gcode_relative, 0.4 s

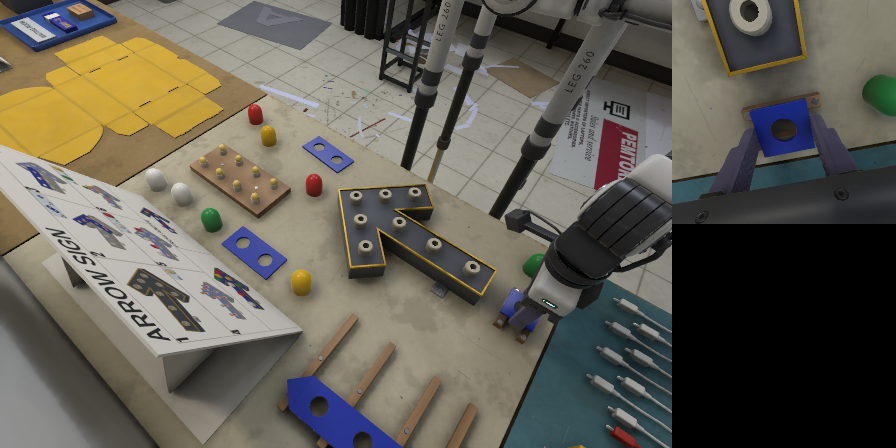R 598 294 37, 0 0 -100, -100 -3 0, 51. Base. Camera 977 205 548, -48 -36 -80, -64 77 4

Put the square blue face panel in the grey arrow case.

G91 G1 X0.4 Y-61.1 Z42.5 A-0.1 B0.4 C9.9 S40.6
